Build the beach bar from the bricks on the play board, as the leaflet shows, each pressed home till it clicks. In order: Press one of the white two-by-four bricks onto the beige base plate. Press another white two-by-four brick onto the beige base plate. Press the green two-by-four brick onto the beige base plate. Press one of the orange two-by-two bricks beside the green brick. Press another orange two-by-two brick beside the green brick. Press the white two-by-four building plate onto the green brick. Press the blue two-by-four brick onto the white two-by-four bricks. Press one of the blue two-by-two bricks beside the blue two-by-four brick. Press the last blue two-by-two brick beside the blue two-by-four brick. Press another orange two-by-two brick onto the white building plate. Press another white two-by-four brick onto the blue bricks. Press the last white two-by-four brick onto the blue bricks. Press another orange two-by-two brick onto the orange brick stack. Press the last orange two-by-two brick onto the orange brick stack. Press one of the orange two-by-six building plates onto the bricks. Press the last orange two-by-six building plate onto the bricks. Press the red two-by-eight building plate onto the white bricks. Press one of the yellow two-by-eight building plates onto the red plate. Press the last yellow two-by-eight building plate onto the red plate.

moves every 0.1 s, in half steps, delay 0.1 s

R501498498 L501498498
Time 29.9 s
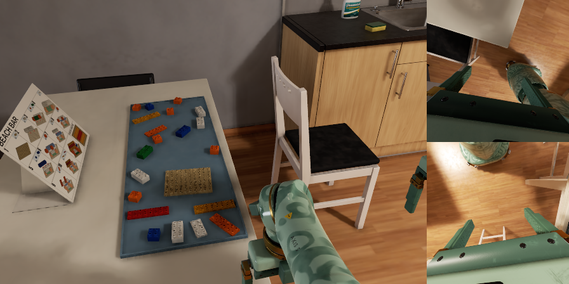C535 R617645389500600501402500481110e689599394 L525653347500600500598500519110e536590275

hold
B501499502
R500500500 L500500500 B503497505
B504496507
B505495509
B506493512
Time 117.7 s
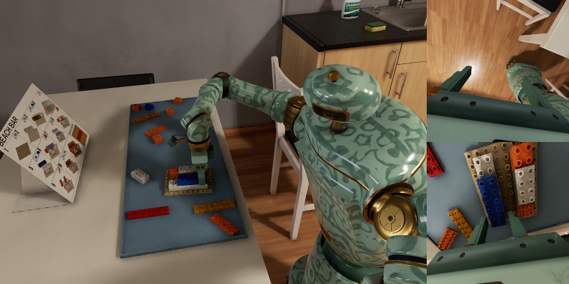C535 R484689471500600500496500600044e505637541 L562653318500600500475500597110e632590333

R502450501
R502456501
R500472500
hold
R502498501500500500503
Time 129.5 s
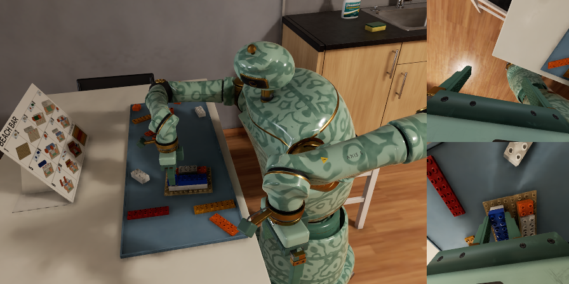C535 R460688470500600500495500600030e449642541 L528653364500600500471500596110e599590381

hold
R500500500
hold
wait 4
R501500503
hold
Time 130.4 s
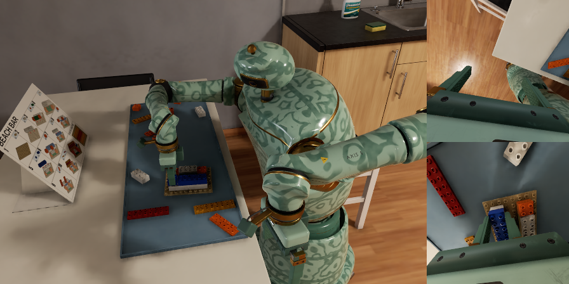C535 R460688470500600500495500600030e449642541 L528653364500600500471500596110e599590381

R504502502
R504502500
R504502497
R500500500
R498500504
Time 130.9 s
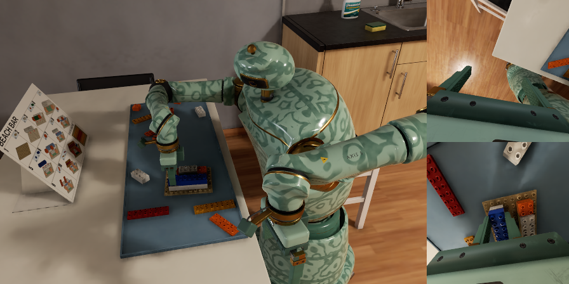C535 R460688470500600500495500600030e449642541 L528653364500600500471500596110e599590381

R497504505
R499508502
R503512499
R503516499
R501518498
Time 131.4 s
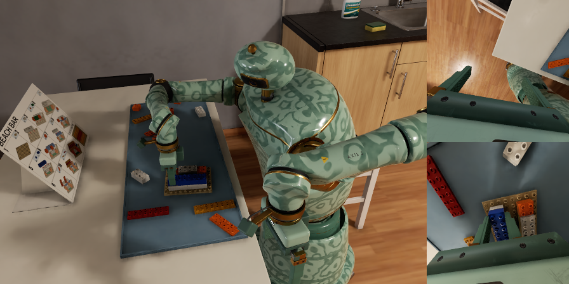C535 R460688470500600500496500600030e449642541 L529653364500600500471500596110e599590381

R500520500
R500500500
hold
hold
hold
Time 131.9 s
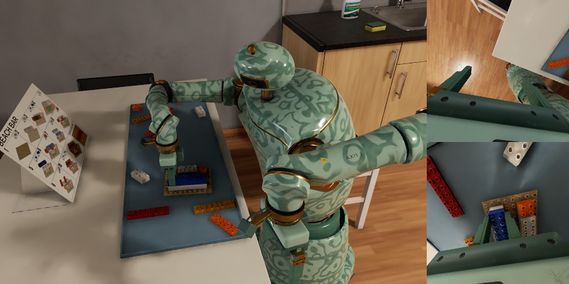C535 R460689470500600500495500600030e449642541 L528653364500600500471500596110e599590381

hold
hold
R503500499500500500514
hold
hold
hold
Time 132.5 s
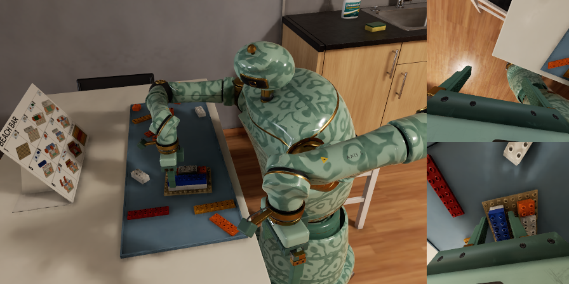C535 R460689470500600500495500600044e449642541 L528653364500600500471500596110e599590381

hold
R502498501
R501490503
R497462510500498500500
R492438525500494500506
R481446564500488500500
R469470603500482500506
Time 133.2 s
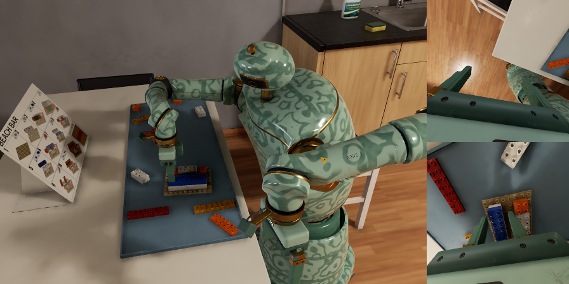C535 R459682472500600500494500600049e449638543 L528653364500600500471500596110e599590381

R461490623501480498500
R462500626501480498503
R462502626502480501500
R462504626502480501500
R462504626502482501500
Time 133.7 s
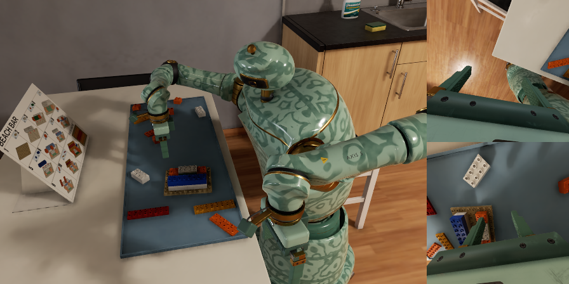C535 R450679502500600499477501597058e457635573 L528653364500600500471500596110e599590381

R462504626500482500500
R460504625500480500500
R463508620502480501500
R469520603503484499500
R476532579503488499500
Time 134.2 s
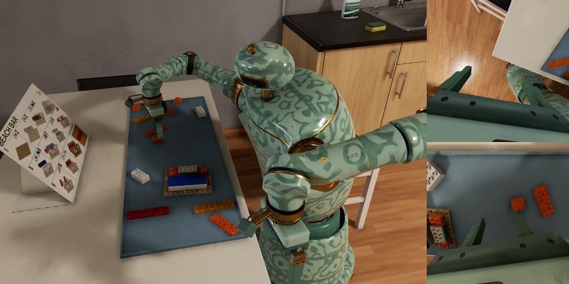C535 R441680534500600499461501592058e475637597 L528653364500600500471500596110e599590381

R485538546502492501500
R495536520
R500520504502498501500
hold
R500500500
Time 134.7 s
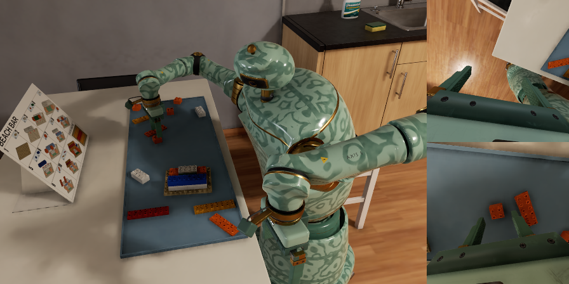C535 R437688545500600500455500589058e481640602 L528653364500600500471500596110e599590381

hold
hold
R503502499500500500494
R501514498500502500500
R497528496500504500500
R497530496
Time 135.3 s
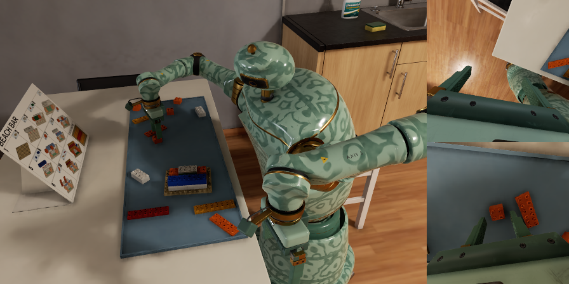C535 R437690544500600500455500589052e480640602 L528653364500600500471500596110e599590381

R499524497
R502512501
hold
hold
hold
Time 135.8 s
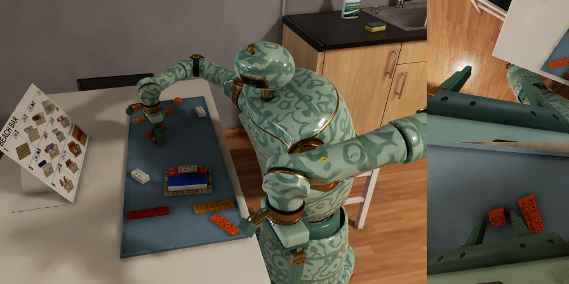C535 R437695544500600500456500590052e480642602 L528653364500600500471500596110e599590381

R500500500500500500460
R500500500500500500460
R500500500500500500466
hold
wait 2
R512472488499506502500
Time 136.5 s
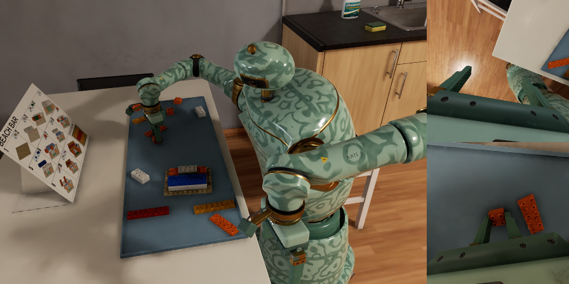C535 R437695544500600500456500590030e480642602 L528653364500600500471500596110e599590381

R525448470500510500500
R550448442500514500500
R567468415501516498500
R567480397500518500500e445482447
R561482387500518500500
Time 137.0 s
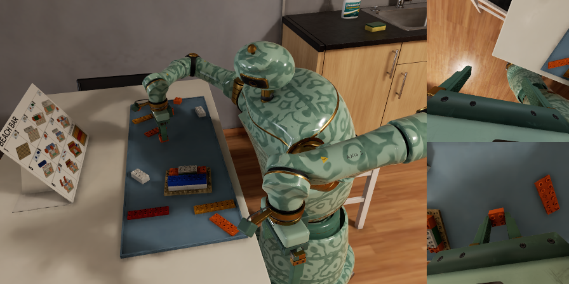C535 R446686533499600500465499593030e476639598 L528653364500600500471500596110e599590381

R557480385498518499500
R560482384499518497500
R569482393499518497500
R581484404498518499500
R594484419498518499500
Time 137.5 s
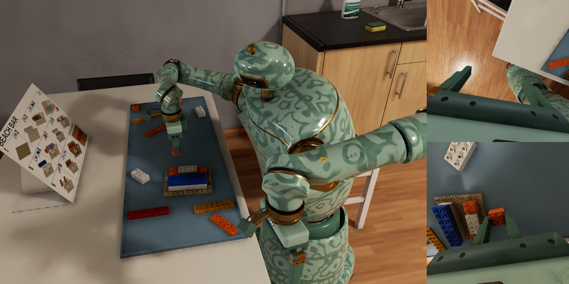C535 R461681504500600501480499598030e458636575 L528653364500600500471500596110e599590381

R599488432498516499500
R588504451498514499500
R566522467498512499500
R537532482499508497500
R517532493501504498500
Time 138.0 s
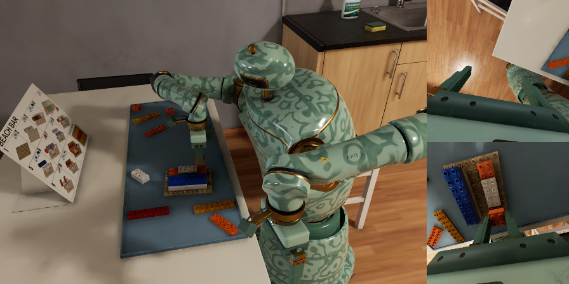C535 R483681488499600500494500600030e450638551 L528653364500600500471500596110e599590381

R504520500
hold
hold
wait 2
R498500499
R494502499
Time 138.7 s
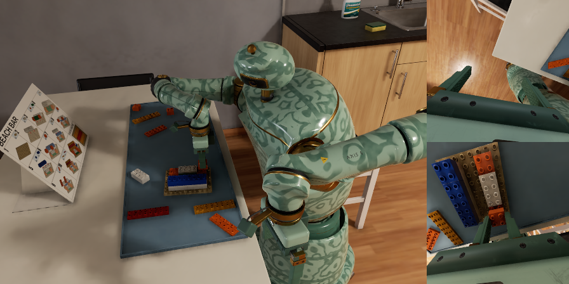C535 R485686487500600500496500600030e450641549 L528653364500600500471500596110e599590381

R494506499
R497508501
R500510500
R500510500
R500500500
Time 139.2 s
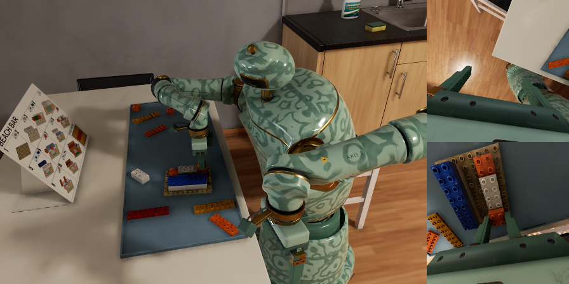C535 R484687487500600500496500600030e450642550 L528653364500600500471500596110e599590381

hold
hold
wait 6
R498502499
R496502500
R497502501
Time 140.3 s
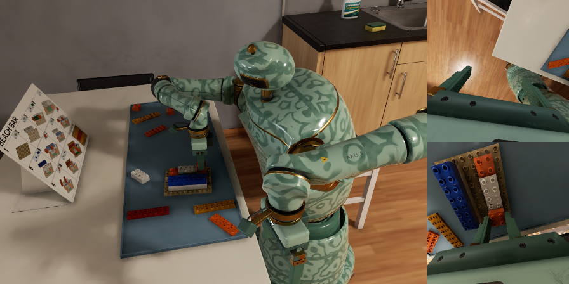C535 R483687487500600500496500600030e450642550 L528653364500600500471500596110e599590381

R502500505
R504500502
R504500495
R503504495
R500508500
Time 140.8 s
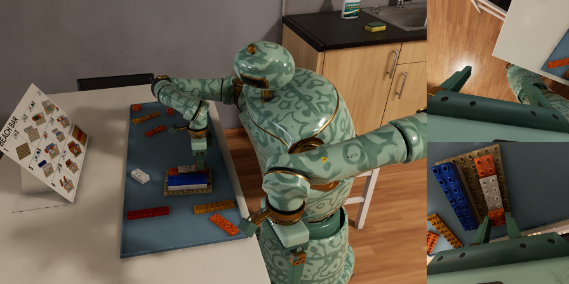C535 R483687487500600501496499600030e450642550 L528653364500600500471500596110e599590381

R499512502
R499516502
R499518502
R499500502
hold
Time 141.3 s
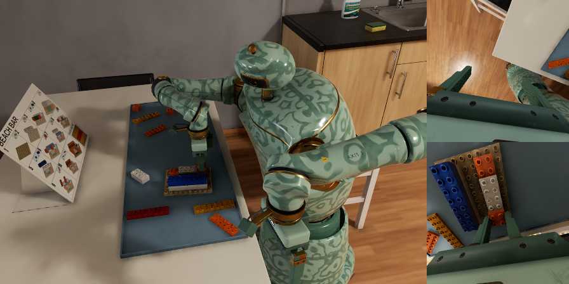C535 R483688487500600500496500600030e450643550 L529653364500600500471500596110e599590381

hold
hold
hold
hold
R501500503500500500514
hold
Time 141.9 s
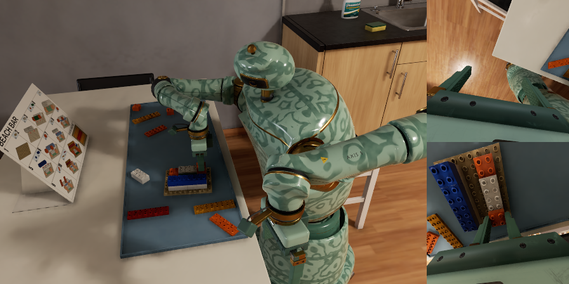C535 R483688487500600500496500600030e450642550 L528653364500600500471500596110e599590381

hold
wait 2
R500498500
R499488502
R494458504
R476440513500500500504
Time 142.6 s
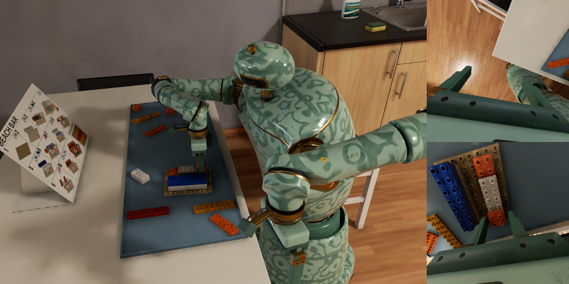C535 R483688487500600500496500600044e450642551 L528653364500600500471500596110e599590381

R440454533
R411478557500498500500
R403494578
R412498591499498502505
R427500602
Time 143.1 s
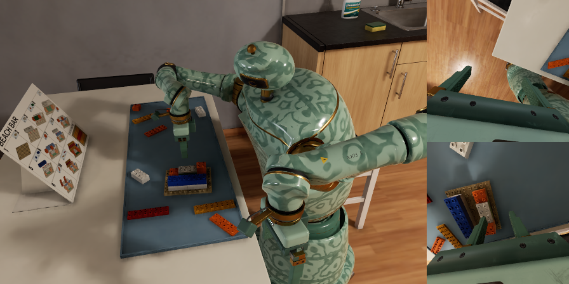C535 R467679498501600500495500600048e455635568 L528653364500600500471500596110e599590381

R440502611502498501503
R455502618502498501500
R466502623
R479502627502498501500
R490502628502498501500
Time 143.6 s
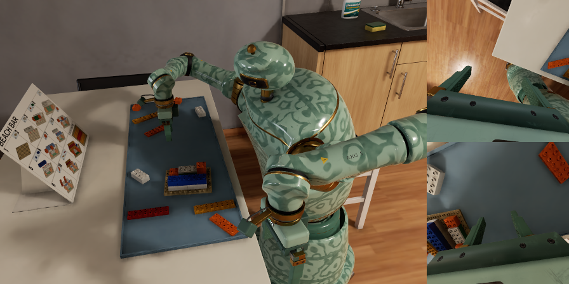C535 R452679527500600499493501600056e473637595 L528653364500600500471500596110e599590381

R501502629502498501500
R510502629502498501500
R512502628
R508502628502498501500
R495502626
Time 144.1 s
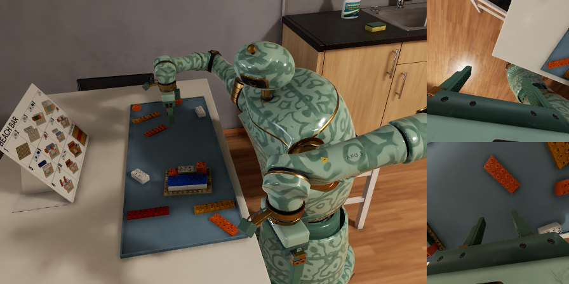C535 R453679560500600499492501600056e500643613 L528653364500600500471500596110e599590381

R483502625503498499500
R471504621e533508509
R467508615e518506504
R470520594502498501500e508506502
R479532567
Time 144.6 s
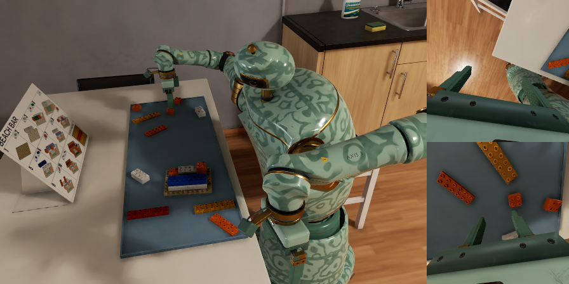C535 R449680589500600499490501600056e513646616 L528653364500600500471500596110e599590381

R487538536
R495534515
R501520503
hold
hold
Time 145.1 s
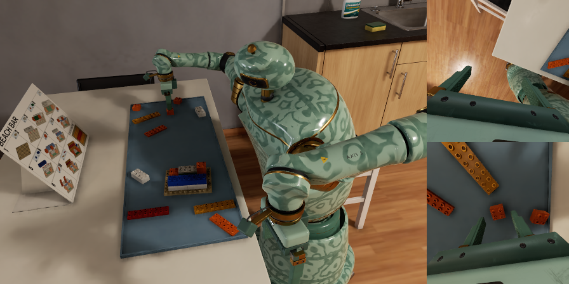C535 R445688601500600500489500599056e515647617 L528653364500600500471500596110e599590381

hold
hold
R500516500500496500496
R502530501500494500500
R502532501500494500500
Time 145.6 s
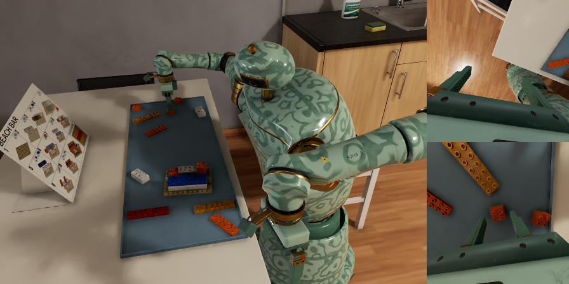C535 R445691601500600500488500599052e515647617 L528653364500600500471500596110e599590381

R502524501
R502514501
hold
hold
R500498500500500500460
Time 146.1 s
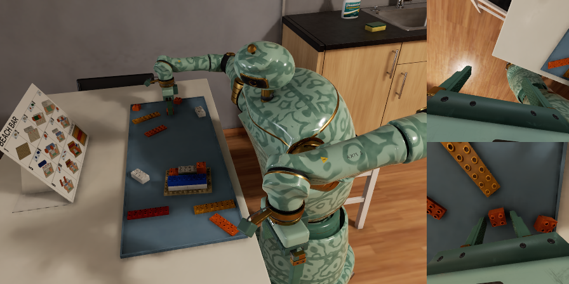C535 R445695601500600500486500599052e516647617 L528653364500600500471500596110e599590381

R500498500500500500460
R500498500500500500460
hold
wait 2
R503474484
R506452461500502500500
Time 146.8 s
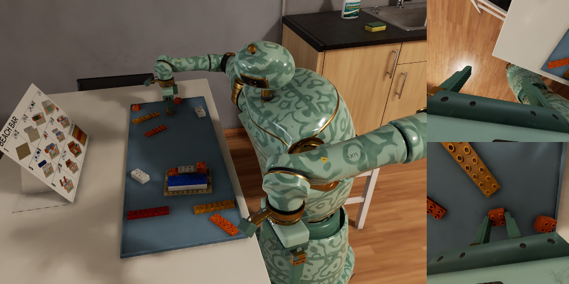C535 R445695601500600500486500599030e515647617 L528653364500600500471500596110e599590381

R510454423
R514472391500502500500
R515484376500502500500
R514488374498504499500
R514488374
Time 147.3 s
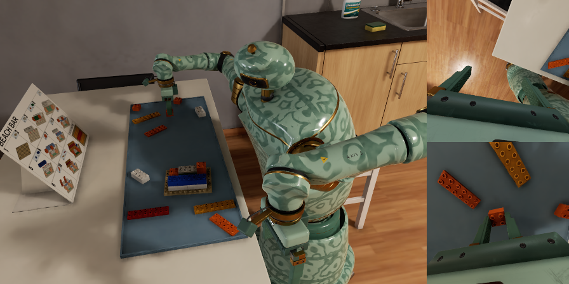C535 R448686580499600501488499599030e509645616 L528653364500600500471500596110e599590381

R512488373498502499500
R510488372498502499500
R508488371498504499500e407472453
R510486372
R512486373500502500500
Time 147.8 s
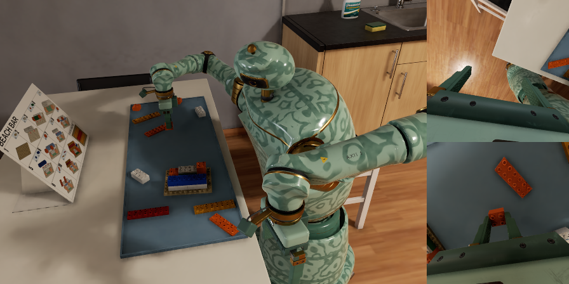C535 R450683547500600500491500600030e488640607 L528653364500600500471500596110e599590381

R516488374498502499500
R518488374497504501500
R521488373
R523488373498504499500e426482390
R522488375
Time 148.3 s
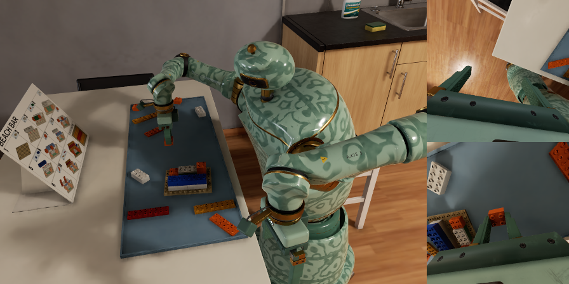C535 R454680515499600501493499600030e464635585 L528653364500600500471500596110e599590381

R520490383498502499500
R515506403498502499500
R510524427497502501500
R506534459
R503532484
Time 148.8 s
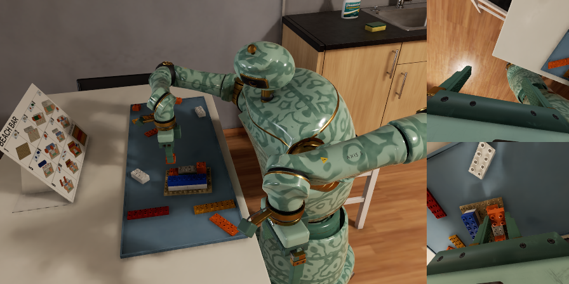C535 R458681488500600501496499600030e452633559 L528653364500600500471500596110e599590381

R501520498
hold
R500500500
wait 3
R502500501
R506504501
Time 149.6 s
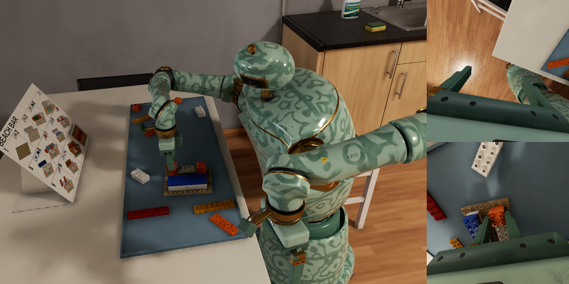C535 R458685486500600500496500600030e452636558 L528653364500600500471500596110e599590381

R508506502
R506508501
R502510501
R500512500
R500510500
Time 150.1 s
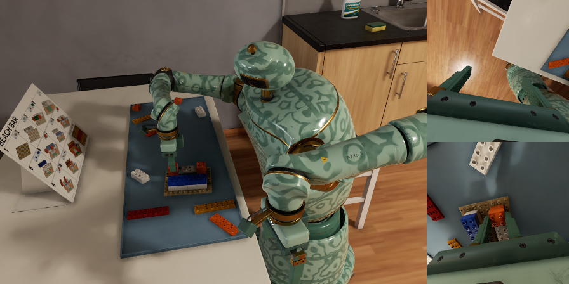C535 R459687486500600500496500600030e451637558 L528653364500600500471500596110e599590381

R502498501
hold
hold
hold
R500500500
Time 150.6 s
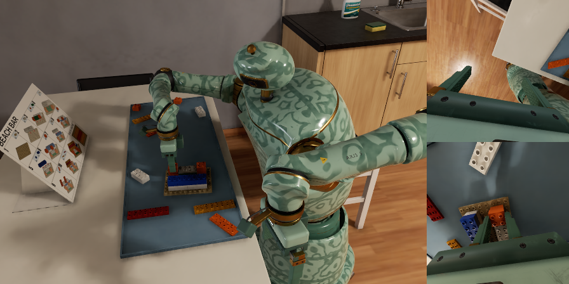C535 R459687486500600500496500600030e451637558 L528653364500600500471500596110e599590381

hold
hold
R504500502500502500500
R506502501
R506502501
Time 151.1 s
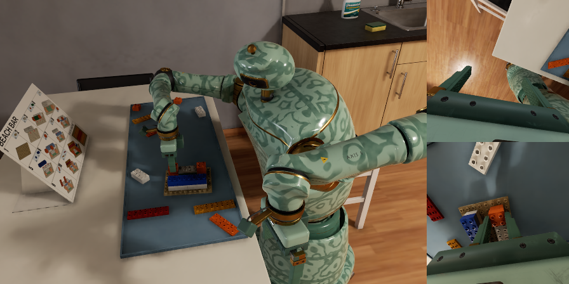C535 R459687486500600500496500600030e451638558 L528653364500600500471500596110e599590381

hold
R501500498
hold
R498500504
R499502506
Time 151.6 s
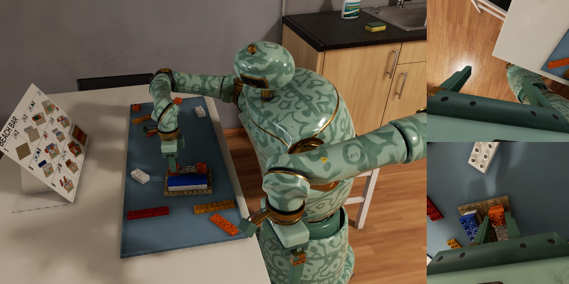C535 R460687486500600500496500600030e451638557 L528653364500600500471500596110e599590381

R501506503
R503512499
R503516499
R503518499
R503518499
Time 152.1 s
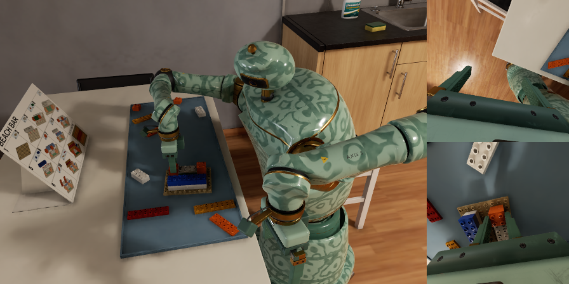C535 R459688486499600500497500600030e451638558 L528653364500600500471500596110e599590381

R500500500500500500500
hold
hold
R503500499
hold
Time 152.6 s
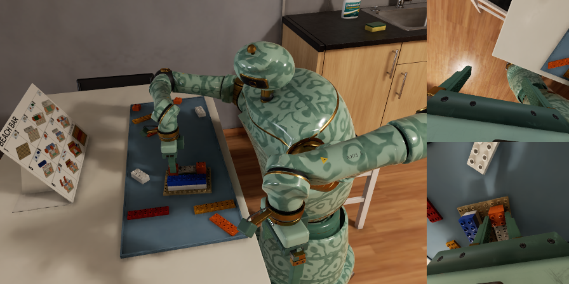C535 R459688486500600500497500600030e451638558 L528653364500600500471500596110e599590381

hold
R502500501500500500514
hold
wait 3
R500498500
R500494500500500500503
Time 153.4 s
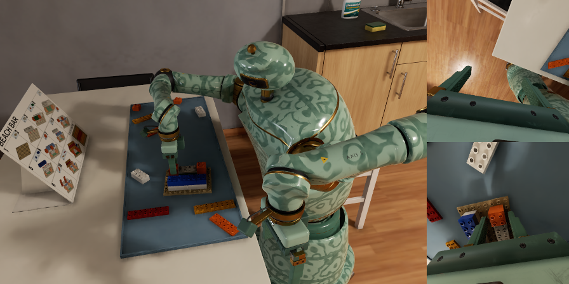C535 R459688486500600500497500600044e451638558 L528653364500600500471500596110e599590381

R496470498500506500500
R487444498500516500508
R458446500500536500500
R427468500500554500500
R407494500501564498500
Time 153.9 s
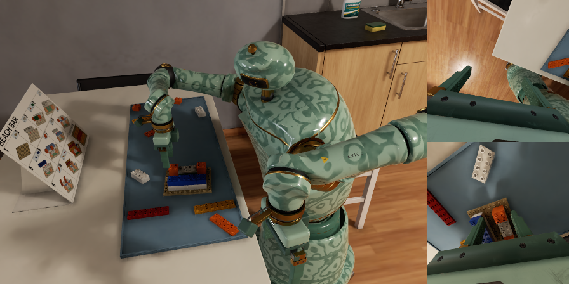C535 R453679486500600500515500599055e452634558 L529653364500600500471500596110e599590381

R404508501502564501500
R411522500502562501500
R425534500499558502503
R452540499499540502500
R479538501501522503500
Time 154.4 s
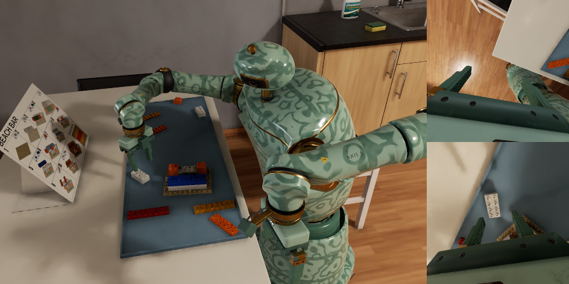C535 R431684486501600500564500577058e451636555 L528653364500600500471500596110e599590381

R496524500
hold
hold
R502500501
hold
hold
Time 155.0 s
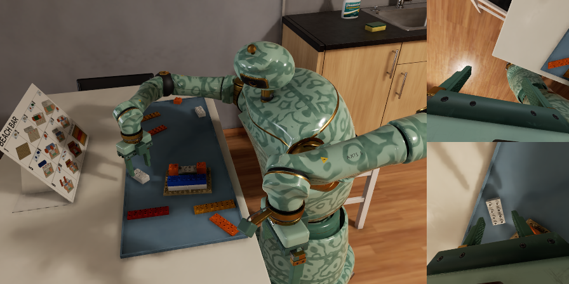C535 R430688486500600500568500574058e451640555 L528653364500600500471500596110e599590381

hold
R498514499500500500494
R496528500
R496532500
R498524499
R501512498
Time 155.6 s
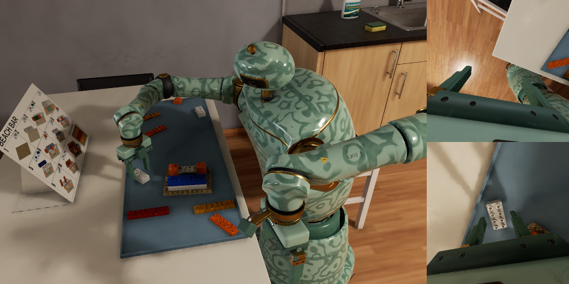C535 R429693486500600500568500574052e450642555 L528653364500600500471500596110e599590381

R502504501
hold
hold
R500500500498500499460
R500500500498500499460
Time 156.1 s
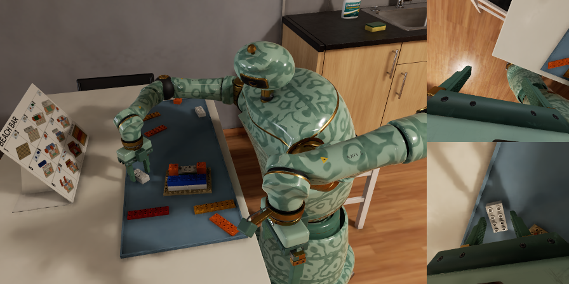C535 R429695486500600500568500574052e450644555 L528653364500600500471500596110e599590381

R502498501500500500460
R502498501500500500490
R500498500500500500490
R500498500500500500490
hold
